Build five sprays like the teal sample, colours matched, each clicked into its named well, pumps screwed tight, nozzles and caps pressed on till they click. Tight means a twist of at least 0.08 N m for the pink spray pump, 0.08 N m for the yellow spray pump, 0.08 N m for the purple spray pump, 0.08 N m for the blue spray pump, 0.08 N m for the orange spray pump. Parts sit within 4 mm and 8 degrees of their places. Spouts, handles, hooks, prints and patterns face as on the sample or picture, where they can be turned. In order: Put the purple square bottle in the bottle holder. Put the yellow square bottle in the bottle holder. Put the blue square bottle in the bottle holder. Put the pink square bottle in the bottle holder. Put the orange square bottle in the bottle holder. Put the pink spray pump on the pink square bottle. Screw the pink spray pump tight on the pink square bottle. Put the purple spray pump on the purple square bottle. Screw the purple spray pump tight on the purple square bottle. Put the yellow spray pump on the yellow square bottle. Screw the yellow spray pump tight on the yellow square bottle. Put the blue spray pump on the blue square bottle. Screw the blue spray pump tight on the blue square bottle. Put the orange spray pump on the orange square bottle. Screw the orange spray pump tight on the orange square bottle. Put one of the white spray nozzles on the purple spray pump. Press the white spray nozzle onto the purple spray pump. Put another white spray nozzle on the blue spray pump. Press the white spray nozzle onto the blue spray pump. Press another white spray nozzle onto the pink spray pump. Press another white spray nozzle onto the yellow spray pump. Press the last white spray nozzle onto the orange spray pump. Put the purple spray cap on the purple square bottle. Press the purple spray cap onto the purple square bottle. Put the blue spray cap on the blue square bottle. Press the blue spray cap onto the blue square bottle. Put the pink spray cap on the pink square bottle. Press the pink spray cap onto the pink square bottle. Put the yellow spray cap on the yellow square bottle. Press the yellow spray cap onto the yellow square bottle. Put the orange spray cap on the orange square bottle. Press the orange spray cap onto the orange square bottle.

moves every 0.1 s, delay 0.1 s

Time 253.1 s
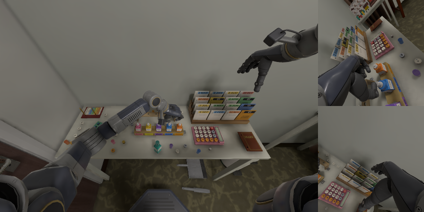C548 R586565343500600500499500600096t515488623i521606624m504606625r487607622l472604602e624560267 L521643349501599511401502485018t518478611i518433607m506456574r490460566l479461560e433608298 E500548

Lt499496495
hold
L499499499
L499495499
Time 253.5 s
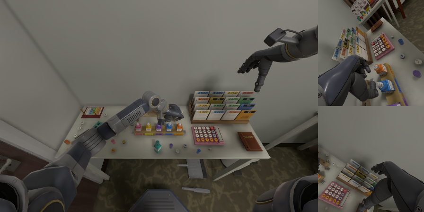C548 R586565343500600500499500600096t515488623i521606624m504606625r487607622l472604602e624560267 L521643349501599512401503485015t517474607i518433607m506456574r490460566l479461560e433608298 E500548

L495491500
L478493506502501500500
L458497514504502501500
L448500517504502501500
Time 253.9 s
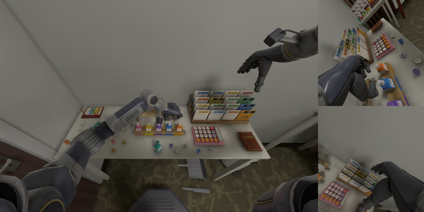C548 R586565343500600500499500600096t515488623i521606624m504606625r487607622l472604602e624560267 L517641350501599513401503486015t517474606i518433607m506456574r490460566l479461560e430608297 E500548

L448501517504502501500e475500489
L449501517505502501500
L448502517505502502500
L449504517505502501500
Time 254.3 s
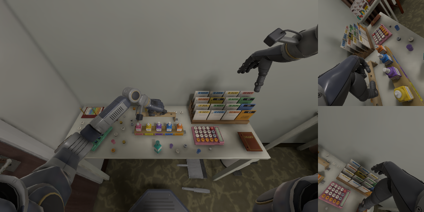C548 R586565343500600500499500600096t515488623i521606624m504606625r487607622l472604602e625560267 L495641358501598520401503489015t517474606i518433607m506456574r490460566l479461560e420608292 E500548

L449504517505502501500
L449506517504503501500e485496493
L449508517504503501500e486494495
L450511517505502501500e489496495
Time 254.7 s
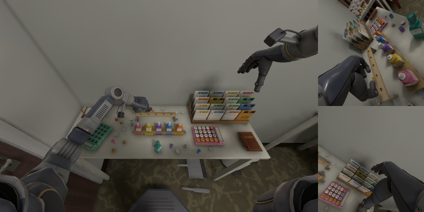C548 R586565343500600500499500600096t515488623i521606624m504606625r487607622l472604602e624560267 L476643365500597526400502492015t517474606i518433607m506456574r490460566l479461560e413608287 E500548

L451514516505502501500
L452518516505502501500
L455523515505502501500
L461532513505502501500
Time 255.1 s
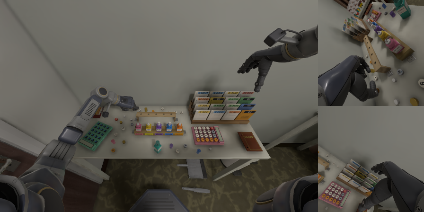C548 R586565343500600500499500600096t515488623i521606624m504606625r487607622l472604602e625560267 L451649374500594533400501496015t517474606i518433607m506456574r490460566l479461560e409607285 E500548

L469537510505502501500
L481535505504502501500
L492528501503501501500
L497515499502500501500
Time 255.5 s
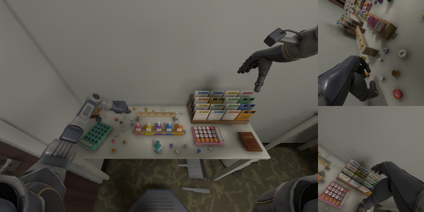C548 R586565343500600500499500600096t515488623i521606624m504606625r487607622l472604602e625560267 L438664379501592539400501500015t517474606i518433607m506456574r490460566l479461560e412608286 E500548

L500504499
L500500499
hold
hold
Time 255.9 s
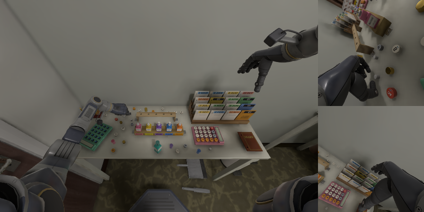C548 R586565343500600500499500600096t515488623i521606624m504606625r487607622l472604602e625560267 L437668379500591541400500500015t517474606i518433607m506456574r490460566l479461560e413609287 E500548

hold
L501498499
hold
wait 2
L500506499t500496500i500505500
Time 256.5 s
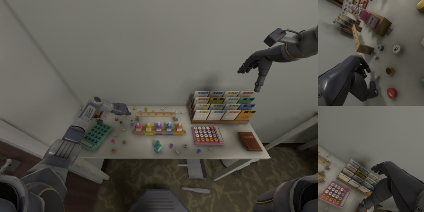C548 R586565343500600500499500600096t515488623i521606624m504606625r487607622l472604602e625560267 L437668379500591541400500500015t517474606i518433607m506456574r490460566l479461560e413609287 E500548

L500513500
L500513500
L500508499t500498500i500505500
L500504499t500498500
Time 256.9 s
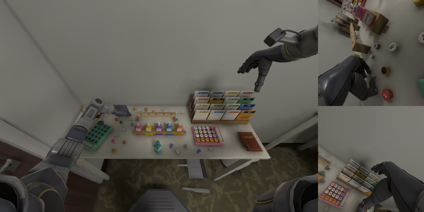C548 R586565343500600500499500600096t515488623i521606624m504606625r487607622l472604602e625560267 L437673380500591541400500500009t517470606i518437608m506456574r490460566l479461560e415609288 E500548

Lt500498500i500505500
Lt500497500i500505500
Lt500496500i500505500
Lt500499500i500501500
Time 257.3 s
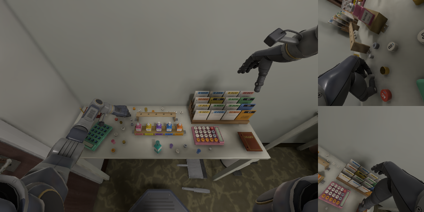C548 R586565343500600500499500600096t515488623i521606624m504606625r487607622l472604602e625560267 L437674380500591541400500500003t517468606i518442608m506456574r490460566l479461560e415609288 E500548

L499498498t501499498i501502498m500500499r500500499l500500499
L499493498t501498498i501503497m500500497r500500497l500500497e495497500
L500487499500499500500t501496498i501504498l501500497
L501480499500493500500t500497499m500500497r500500497
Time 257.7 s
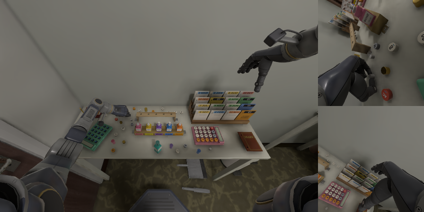C548 R586565343500600500499500600096t515488623i521606624m504606625r487607622l472604602e625560267 L437672379499591541400500499002t518467606i519443607m507456572r490460564l479461558e414609287 E500548

L502476497500485500500m500500497r500500497l501499498
L504475495500482500500m500500497l500500498
L506475494501482500500m500500497r500500497l500500498
L508476492500481500500
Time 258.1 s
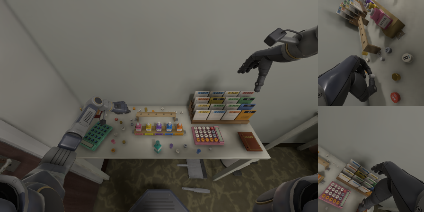C548 R586565343500600500499500600096t515488623i521606624m504606625r487607622l472604602e625560267 L438663379492591540402499481002t518466606i519443608m507456569r490460561l479460555e410612280 E500548

L509477491500481499500m500500497r500499498l500499498
L511479489500481499500
L513482486500481500500
L514484484500482500500r499499499l500499499e504508490
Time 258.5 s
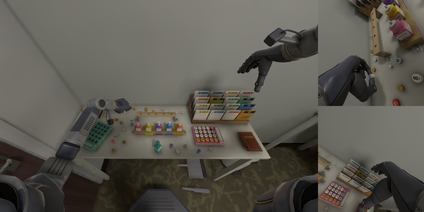C548 R586565343500600500499500600096t515488623i521606624m504606625r487607622l472604602e625560267 L442652374480591536413500451002t518466606i519443608m507456565r491459559l479460553e409616273 E500548

L515486484500482500500
L516489483500481500500
L517491482500481500500
L516492482500481500500
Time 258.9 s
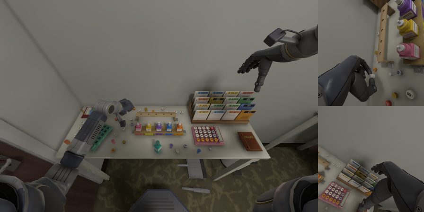C548 R586565343500600500499500600096t515488623i521606624m504606625r487607622l472604602e625560267 L448647368472591530427500432002t518466606i519443608m507456565r490459558l478459553e413621268 E500548

L516493482500481500500
L516495482500481500500
L516496482500481500500
L516497482500481500500
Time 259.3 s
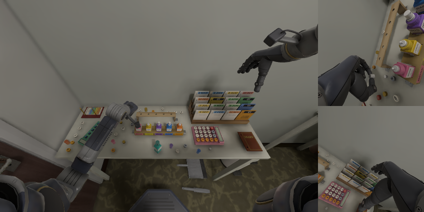C548 R586565343500600500499500600096t515488623i521606624m504606625r487607622l472604602e624560267 L456644359464591520453500412002t518466606i519443608m507456565r490459558l478459552e420625267 E500548

L517498481500481500500
L517499481500482500500
L516500482499483500500
L512502486499486500500
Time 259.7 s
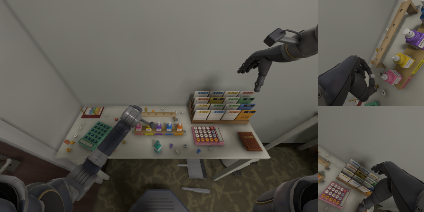C548 R586565343500600500499500600096t515488623i521606624m504606625r487607622l472604602e624560267 L464643351460591509479500402002t518466606i519443608m507456565r490459558l478459552e427627269 E500548

L507503490500490500500
L503502494500495500500e501498505
hold
hold
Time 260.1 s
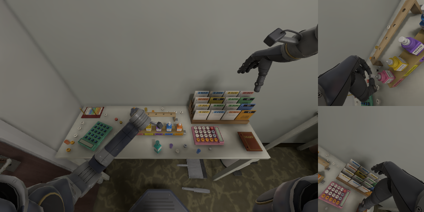C548 R586565343500600500499500600096t515488623i521606624m504606625r487607622l472604602e624560267 L467644347459591504491500400002t518466606i519443608m507456565r490459558l478459552e430627271 E500548

L499500499500500500500
hold
L499500499501500500500
L498502499504500500500t500499500i501505498r500499500
L497503499507500499500
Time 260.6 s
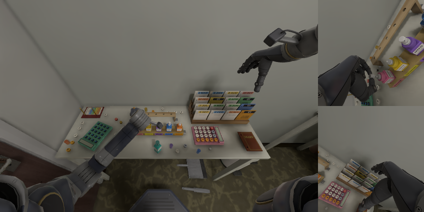C548 R586565343500600500499500600096t515488623i521606624m504606625r487607622l472604602e624560267 L466645347459591505492501400002t518466606i519443608m507456565r490459558l478459552e430627271 E500548

L498503499506500499500
L499503499
hold
hold
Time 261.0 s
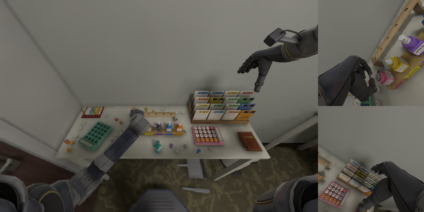C548 R586565343500600500499500600096t515488623i521606624m504606625r487607622l472604602e624560267 L466646348460591511492508401002t518467607i519443608m507456565r490458558l478459552e430629267 E500548

hold
hold
hold
hold
hold
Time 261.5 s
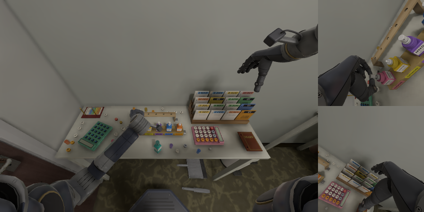C548 R586565344500600500499500600096t515488623i521606624m504606625r487607622l472604602e624560267 L466646348460591511492508401002t518467607i519443608m507456565r490458558l478459552e430629266 E500548

L498500499
hold
hold
hold
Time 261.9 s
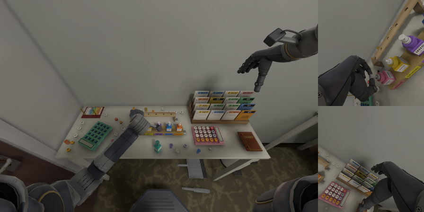C548 R586565343500600500499500600096t515488623i521606624m504606625r487607622l472604602e624560267 L466646348460591510492508401002t518467607i519443608m507456565r490458558l478459552e430629266 E500548

Li500502499
Lt501500500i500501500
Lt500502500i500498500
Lt500503500i500497500
Lt500505500i500496499
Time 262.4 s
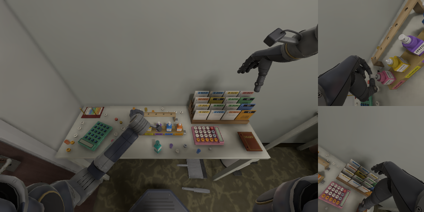C548 R586565343500600500499500600096t515488623i521606624m504606625r487607622l472604602e624560267 L466646348460591510492508401003t518467607i519442609m507456565r490458558l478459552e430629266 E500548

Lt499508500i499491500m500500502r500500502l500500502
Lt499504500m500500505r500502503l500500503
Lm500500506r500502504l500500503
Li499498500m500500506r500502504l501502505
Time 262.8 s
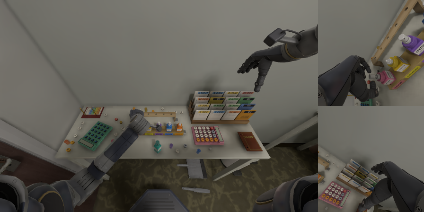C548 R586565343500600500499500600096t515488623i521606624m504606625r487607622l472604602e624560267 L466646348460591510492508401015t517474607i518433608m507456568r490459560l478459555e430629266 E500548

Lm500500504l501502503
L499496499i499500499m500500503r500500502l501501503
L499488499r500500502
L499486499
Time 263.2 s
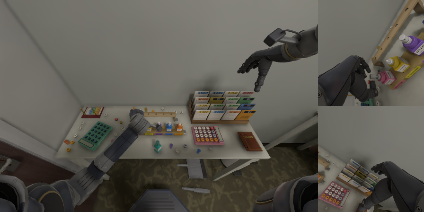C548 R586565343500600500499500600096t515488623i521606624m504606625r487607622l472604602e624560267 L466645348460591510492508401014t517474607i517433608m507456574r490460564l479461558e430629266 E500548

Lr500500502
L499498499
hold
hold
L499500499498501492500
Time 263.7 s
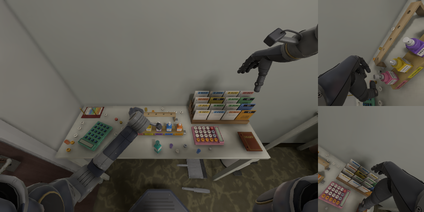C548 R586565343500600500499500600096t515488623i521606624m504606625r487607622l472604602e624560267 L466642348460591510492508401014t517474607i517433608m507456574r490460566l479461559e430628268 E500548

L499500499496501485500
L499500499496500482500
L499500499495500482500
L499500499495501482500
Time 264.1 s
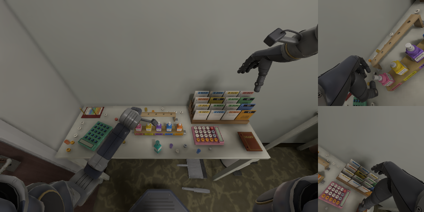C548 R586565343500600500499500600096t515488623i521606624m504606625r487607622l472604602e624560267 L467643347480598506492504400014t517474607i517433608m507456574r490460566l479461559e430629265 E500548

L499500500495504483500
L500500500496520489500
L500500500499537496500e482494502
L500500500500544499500
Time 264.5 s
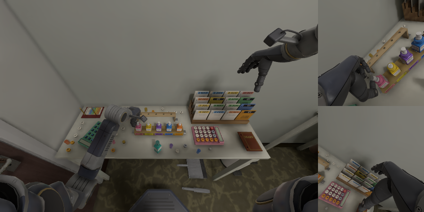C548 R586565343500600500499500600096t515488623i521606624m504606625r487607622l472604602e624560267 L468643347500600500471500404014t517474607i517433608m507456574r490460566l479461559e428630263 E500548

L500500500500546500500
L500499500500546500500
L500499499500546500500
L501500498500546499500
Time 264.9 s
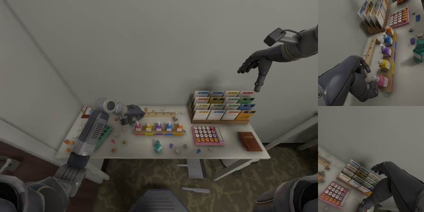C548 R586565343500600500499500600096t515488623i521606624m504606625r487607622l472604602e625560267 L468643348499600500417499444014t517474607i517433608m507456574r490460566l479461559e419624269 E500548

L502500498500546499500
L501499498500546499500
L501498499500543499500
L501498499501527499500
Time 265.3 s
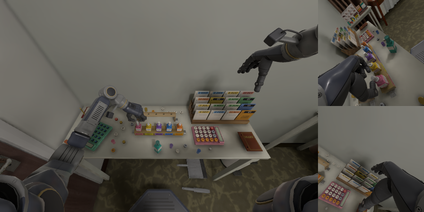C548 R586565343500600500499500600096t515488623i521606624m504606625r487607622l472604602e625560267 L469643347500600500401500510014t517474607i517433608m507456574r490460566l479461559e415613284 E500548

L500499499501509500500
L499500498
hold
hold
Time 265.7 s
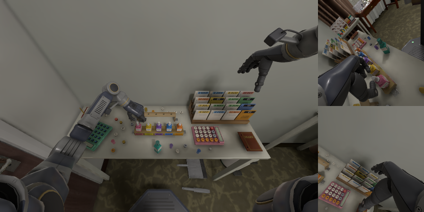C548 R586565343500600500499500600096t515488623i521606624m504606625r487607622l472604602e624560267 L469643347501600500403500526014t517474607i517433608m507456574r490460566l479461559e416609289 E500548

hold
L499508499t500495500i500505500e499499500
L498514498
L498510498500500500500
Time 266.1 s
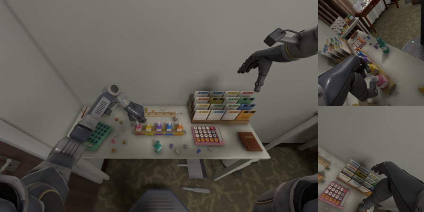C548 R586565343500600500499500600096t515488623i521606624m504606625r487607622l472604602e624560267 L469645347500600500403500526011t517472607i517435608m507456574r490460566l479461559e416609289 E500548

Li500505500
Lt500499500i500505500
Lt500498500
Lt501497500i501505500
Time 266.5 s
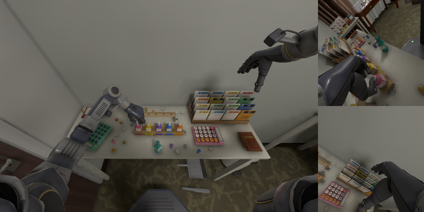C548 R586565343500600500499500600096t515488623i521606624m504606625r487607622l472604602e625560267 L469647347500600500403500526006t517469607i518440608m507456574r490460566l479461559e416610288 E500548

Lt501496500i501505500
L500496499t500500499i500501499
L500494499500496500500t500498498i500502498m500500498r500499498l500500499
L499496500500478500500m500500497r500500497l500500497
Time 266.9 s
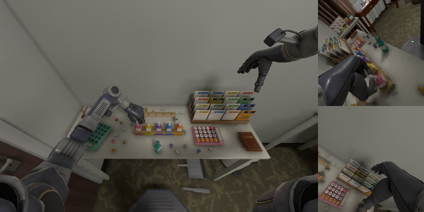C548 R586565343500600500499500600096t515488623i521606624m504606625r487607622l472604602e624560267 L469646347500600500403500525003t518467607i518442608m507456574r490460566l479461559e416609288 E500548

L498499500500458500500t501496498i501504498
L498499499500449500500t500497499m500500497r500500497
L498499499500448500500m500500497r500500497l501500498
L499500499500447500500m500500497l501499498
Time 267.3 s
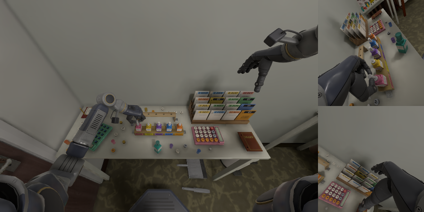C548 R586565343500600500499500600096t515488623i521606624m504606625r487607622l472604602e625560267 L468646348500600500407500464002t518466606i519442608m507456570r490460562l479460556e416619276 E500548

L499500499500447500500m500500497r500499497l500499498e519521470
L499499499500448500500
L499499498500448500500m500500497l500499498
L499500497500447501500
